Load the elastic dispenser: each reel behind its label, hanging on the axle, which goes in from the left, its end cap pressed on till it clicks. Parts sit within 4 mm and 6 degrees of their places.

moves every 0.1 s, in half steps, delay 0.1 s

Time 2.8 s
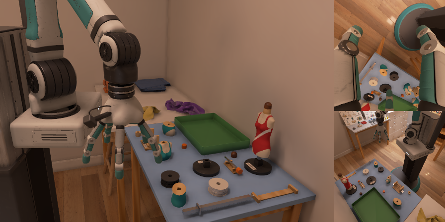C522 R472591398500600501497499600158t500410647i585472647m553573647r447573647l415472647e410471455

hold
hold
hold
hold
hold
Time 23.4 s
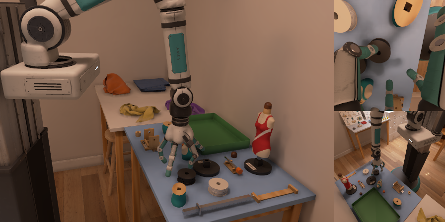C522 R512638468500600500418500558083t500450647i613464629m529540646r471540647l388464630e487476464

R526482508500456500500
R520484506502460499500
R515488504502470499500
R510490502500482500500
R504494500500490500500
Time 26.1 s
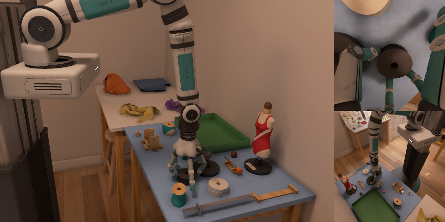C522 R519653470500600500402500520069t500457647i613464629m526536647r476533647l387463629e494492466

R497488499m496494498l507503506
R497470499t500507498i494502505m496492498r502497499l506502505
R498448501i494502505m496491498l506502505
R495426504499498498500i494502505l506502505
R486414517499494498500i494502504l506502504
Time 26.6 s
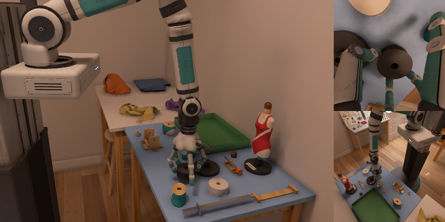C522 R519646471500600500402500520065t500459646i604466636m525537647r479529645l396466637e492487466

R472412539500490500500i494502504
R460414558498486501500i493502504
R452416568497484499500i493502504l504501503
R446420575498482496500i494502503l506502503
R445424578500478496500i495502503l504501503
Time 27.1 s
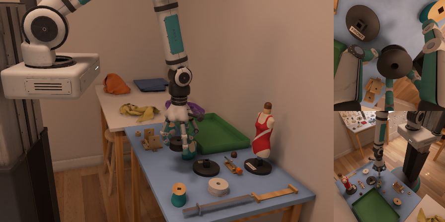C522 R510623484502600498400502508064t500459646i595469643m525537647r479528645l402468641e477466473

R443432583500476496500i496501502l501500500
R439444587498476496500i497501502l501500500
R434460592498474496500l498500499
R434476596497472497500l501501500
R433496599496472500500
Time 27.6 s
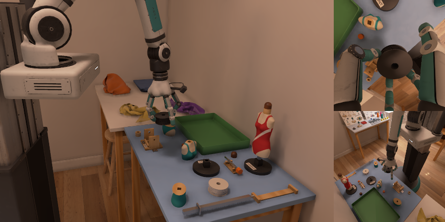C522 R494609508507600498401507485064t500459646i590471645m525537647r479528645l404469642e458453485

R433516599496472500500i500500499m496490498l501500500
R436536595496472500500l503501501
R438550590494474501500t500506499l504501502
R442560586494478501500
R444568580494480501500
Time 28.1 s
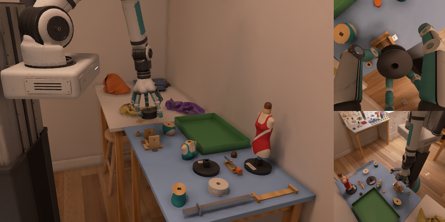C522 R477617534509599493408506461064t500459647i589471645m525537647r479528645l409471644e449459504

R449566572496482500500
R455558560497486499500
R468550541499490498500
R485544520
R496530506
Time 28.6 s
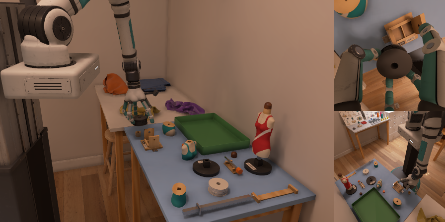C522 R467632549511599490414504449064t500459647i590471644m525536647r479528645l410471645e444475522

hold
R499500498
hold
hold
R500508500500498500500t500507498i499500501m498491498
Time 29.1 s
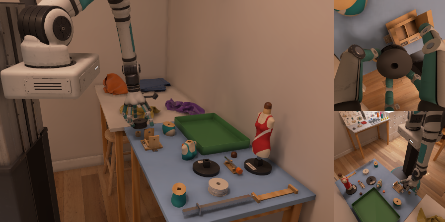C522 R466636550511599490414504449064t500459647i590471644m525536647r479528645l410471645e444478524

R498520501
R496526502
R496524500
R499522498
R502522495
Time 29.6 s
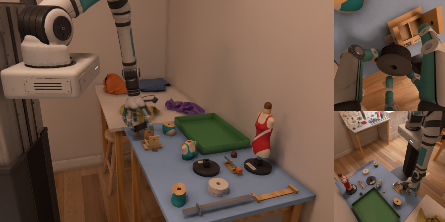C522 R466642551511599490415504448064t500459647i589471645m526536647r479528645l410471645e445482526

R504520494
R507516490
R507510492m496491497
R506506493
R497500499
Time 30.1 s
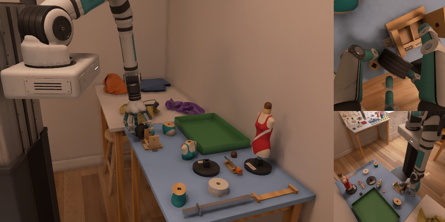C522 R468646550511599490415504448064t500460647i589471645m525536647r479528645l410471645e447487527

R489494505
hold
hold
hold
R499482498
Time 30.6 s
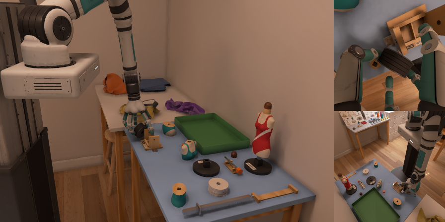C522 R467646550511599490415504448064t500459647i589471645m526536646r479528645l410471645e446487528

R499464498
R501444497499504498500
R505432496498510496500
R518434492497522493500
R530448484495534489500
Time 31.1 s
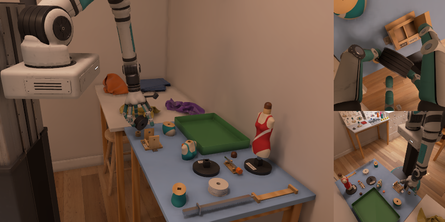C522 R468634550512599489412506453064t500459647i589471645m526536646r479528645l410471645e444478524

R537470481492540486500
R540488482490540483500
R536506483490538483500
R530518484491534484500
R523518487494524487500
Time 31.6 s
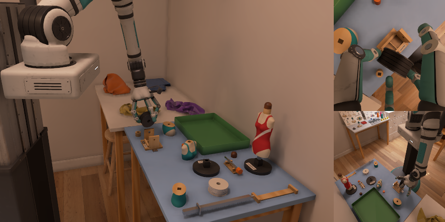C522 R478630545519595476402516486064t500459647i589471645m526536646r479528645l410471645e446476522

R516514491496516491500
R506506495498508495500
R501500497
hold
hold
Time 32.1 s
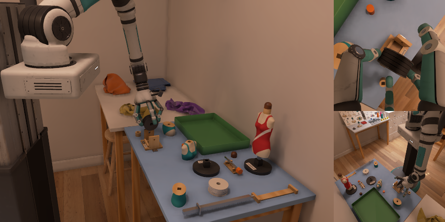C522 R481633544522593471402521495064t500459647i589471645m526536646r479528645l410471645e448481524

R499500498497502497500
R499502498491504495500m496492498
R497504499487504495500
R498504501486504493500
R499510498489504494500t500506499m496491498
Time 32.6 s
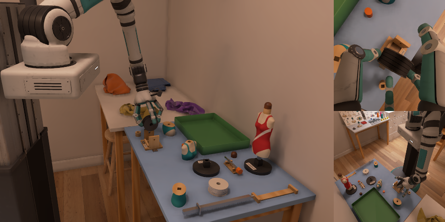C522 R481634544524590464403524496064t500460647i589471645m525537646r479528645l410471645e447484526

R500520496491504495500
R499534498
R499544498
R499542498
R499536498
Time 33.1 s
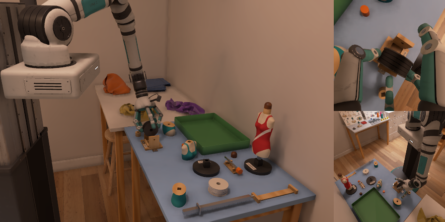C522 R481642543525588459404526497064t500459647i589471645m525537646r479528645l410471645e447493530

R497526499
R497518499t500505499m497493499
R497510497t500502500m499498500
R499502498t500499500m500501500
Rr499501500
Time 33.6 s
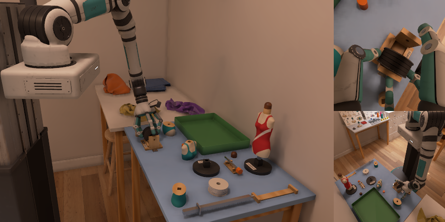C522 R481648543525588459404526497065t500459647i589471645m525537647r479528645l410471645e448499532

Rt500499500m501501500
Rt500499500r499502500
Rt500497500m502502500r498503500
Rt500493500i508497496m504505500r494508501l492497496
Rt500493499i513496492m505505500r493509501l487496492
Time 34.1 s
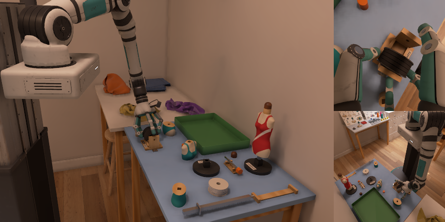C522 R481648543525588459404526497071t500456647i589471645m527539647r478531645l410471645e448499532

Ri513496492m504503500r494508501l487496492
Ri513496491m502500500l488496491
Ri512496491m500499500l489496491
Rm499498500l491497493
Ri506498495l494498495
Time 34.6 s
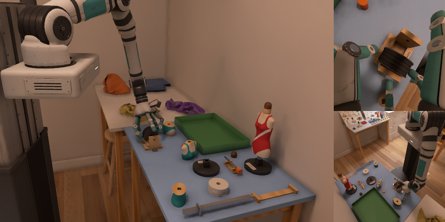C522 R481648543525588459404526497085t500450646i608465633m531542647r471540646l392465633e448499532

hold
hold
R499480498i501500499l497499498
R499460498
R500436496l497499497
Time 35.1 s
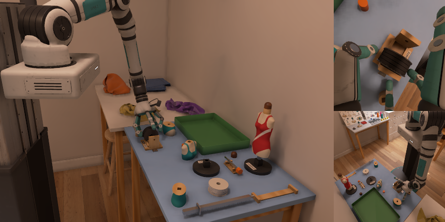C522 R481645544526588459404527497084t500450646i612463629m530541647r471540646l389464631e448498531

R503424488501504502500
R518426468502510505500
R536438444504518509500
R553454423505526511500
R562468410508532512500
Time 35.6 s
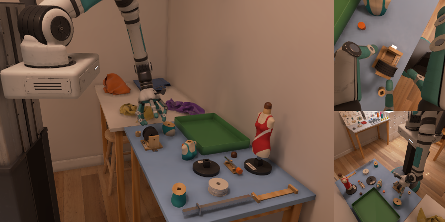C522 R486628535518590460403522507084t500450646i613463629m530541647r471540646l387463628e450482523

R567476401512536512500
R566478399513536509500
R565482398514536507500
R564486398515536504500
R565492398514536502500
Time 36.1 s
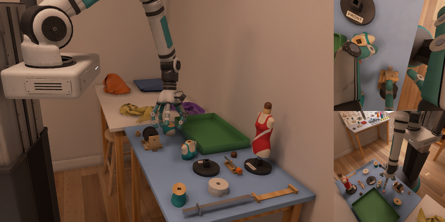C522 R502623512499595467408511537084t500450646i613463629m530541647r471540646l387463629e467473502

R565498398515536500500
R564504398514534498500
R563508397514532496500
R562514399515530493500
R562520399515530493500
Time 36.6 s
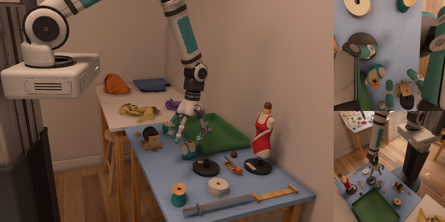C522 R522624483490598485426503568084t500450646i613463629m530541647r471540646l387463629e480472479

R563524401512528492500
R561526402510526489500
R557528408509524487500
R549526418508520490500
R537520437505514491500
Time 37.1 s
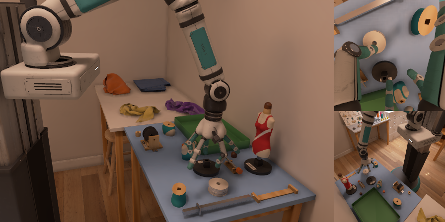C522 R538632458496600498445500584084t500450646i613463629m530541647r471540646l387463629e489479459

R525512458503508492500
R511506480500504496500
hold
hold
hold
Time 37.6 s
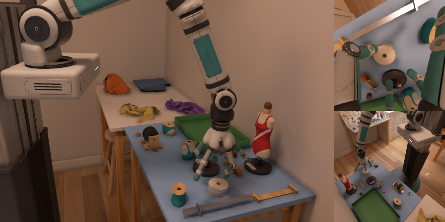C522 R543634450500600500450500587084t500450646i613463629m530541647r471540646l387463629e491484452

R499498498
hold
R497506499
R498522501
R500540500
R500558500
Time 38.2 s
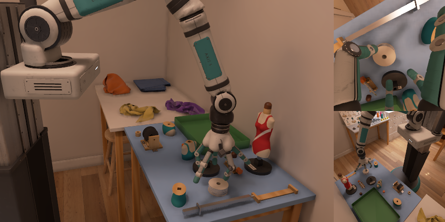C522 R543636451500600500450500586084t500450646i613463629m530541647r471540646l387463629e492485452

R498564501
R497558499
R499544498
R499532498
R497520499
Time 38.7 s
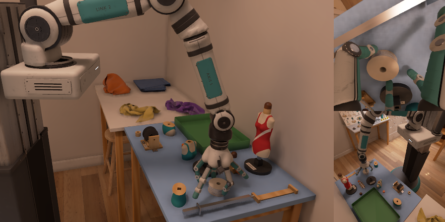C522 R543652451499600500450500586084t500450646i613463629m530541647r471540646l387463629e496498452

hold
hold
hold
R497498499502502499500t500503500m498497500r502498500
Rt500507500m496494500r504495500
Rt500510500m494492500r506492500
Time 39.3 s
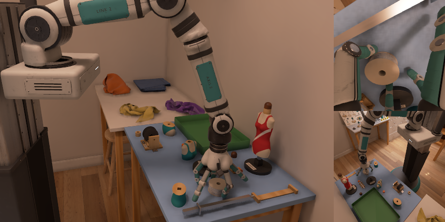C522 R543654451500600500450500587084t500450646i613463629m529541647r471540646l387463629e497500452

Rt500501500m499499500r500499500l501500501
Rt500504499i498501502m498497499r502497500l503501503
Rt500506498i494502505m497496498r503495498l506502505
R499488498r504495499l506502505
R499472498t500506499i494502505m497496499r504494499l506502505
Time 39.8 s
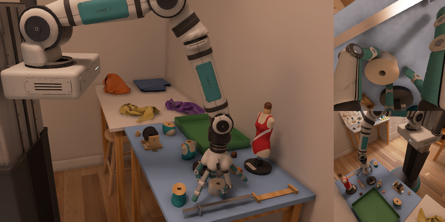C522 R543654451500600500451500587070t500457646i611464631m525534646r474536646l389464631e497500452

R496450502500498500500i494502505l506502505
R492430506i494502505r503493498l506502505
R478428519500496500500t500506499i494502504m499499500r503492498l506502504
R457442540499494498500i494502504m499499500l506502504
R434458559499490498500i493502504l506502504
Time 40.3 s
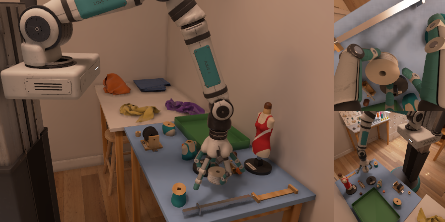C522 R541641453500600500449500586066t500458646i602467638m522530645r475536646l398467638e493488453

R420466571499486498500i493502504l506502504
R416472576499484498500i493502504
R415476578501482497500i493502504
R413480579503480497500
R412484577503478497500
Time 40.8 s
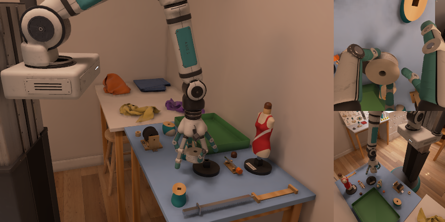C522 R521632471503600499438502579065t500458647i592470644m521529645r475536647l406469643e485474466

R412486577503478497500
R413490579503476497500
R419496572505476496500
R431498560503480497500
R440500552503482497500
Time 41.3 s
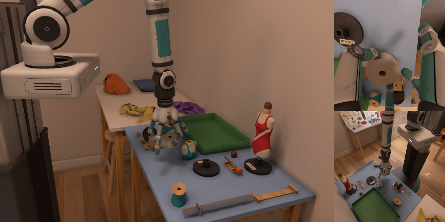C522 R499630493507600503423504564065t500458647i589471645m521529645r475536647l406469643e475467482

R442500555505480496500
R430502563505476496500
R425504567507474497500
R434508557507478497500
R452512539505484498500
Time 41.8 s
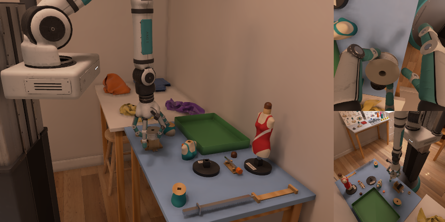C522 R482631509510599508412505547065t500458647i589471645m521529645r475536647l406469643e466467497

R473522519504490498500
R490524507
R498514501
R499502498501500502500
hold
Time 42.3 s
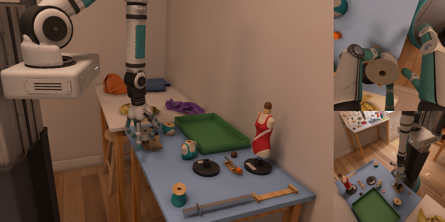C522 R475635515510599511408505540065t500458647i589471645m521529645r475536647l406469643e465472504

hold
hold
R497510499
R497522497r502491498
R497526497
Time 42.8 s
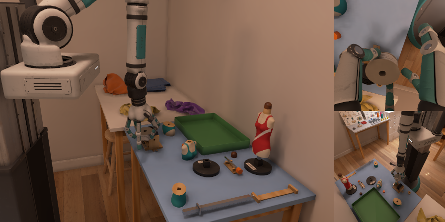C522 R475636515509599511408504540065t500458647i589471645m521529645r475536647l406469643e465473504

R498524496
R499524498
R500522500
R504518505
R506516508
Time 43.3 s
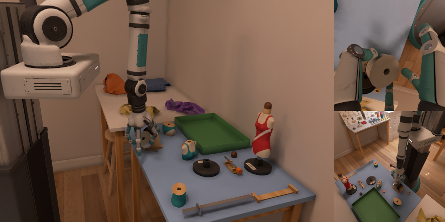C522 R475644515509599511408504540065t500458647i589471645m521529645r474535646l406469643e469480507

R509510509
R505506506
R497498497
R491494489r504493498
hold
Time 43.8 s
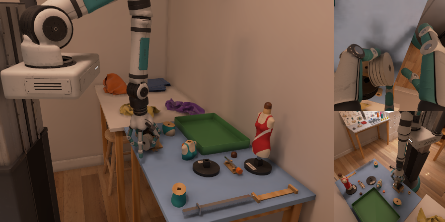C522 R476646516509599511408504540065t500458647i589471645m521529645r474535646l406469643e469482508

hold
hold
R497478497
R497458497500498500500
R500438500501492497500
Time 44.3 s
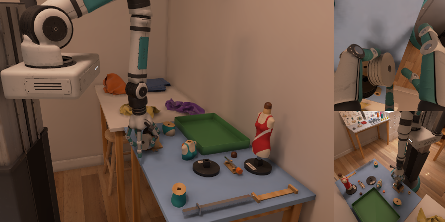C522 R476645515509599511408504540065t500458647i589471645m521529645r475536646l406469643e469481507

R503428503503482497500
R511440510506468495500
R515462513507458492500
R516478517509452491500
R517484519509450491500
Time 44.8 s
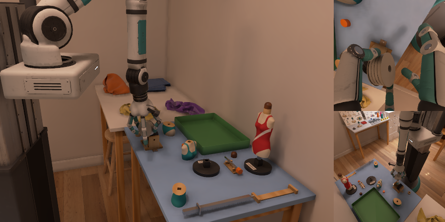C522 R477631517510598516403506523065t500458647i589471645m521529645r475536646l406469643e464467500

R518490516509450491500
R516496517509450491500
R516502517509450491500
R518508516507450492500
R518514516507452492500
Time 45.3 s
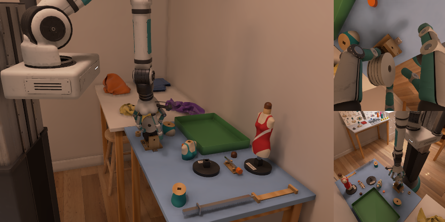C522 R483628523507595529405515473065t500458647i589471645m521529645r475536646l406469643e467468496

R516516515508456494500
R509512509506468495500
R507506506503478497500
R502502504
R500500500502498499500
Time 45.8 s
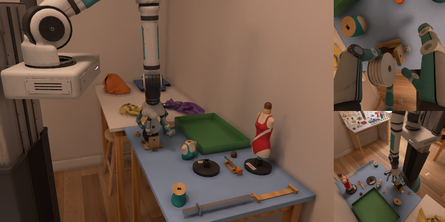C522 R486632527500594535421522443065t500458647i589471645m521529645r475536646l406469643e472473496

R498498496502500499500
hold
R497498499
R497508499496500500500
R497520499493502499500
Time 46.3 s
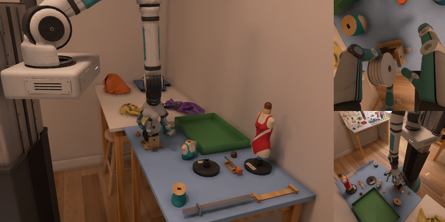C522 R487632527500593536421522442065t500458647i589471645m521529645r475536646l406469643e473473495

R497534499
R497546499
R498546496
R499538498
R499528498
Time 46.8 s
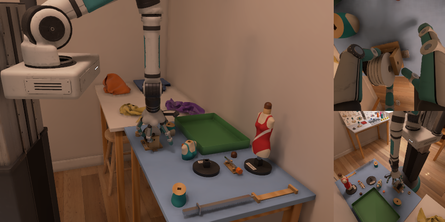C522 R486642527501595533421521442065t500458647i589471645m521529645r475536646l406469643e476482500

R499520498t500505499r502494499
Rt500502500r501498500
Rt500499500r500501500
Rm501501500
Rt500499500r499500500
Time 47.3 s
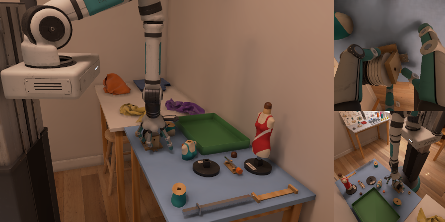C522 R487647527501594533421521442066t500458647i589471645m521529645r475537647l406469643e478487501

Rt500499500m501502500r499500500
Rt500497500m502503500r498502500
Rt500493500i508497496m506508501r496505500l494498496
Rt500494500i513496492m506508501l489497493
Ri513496492m505507501r497502500l486496490
Ri512496492m503504501r499500500l488496490
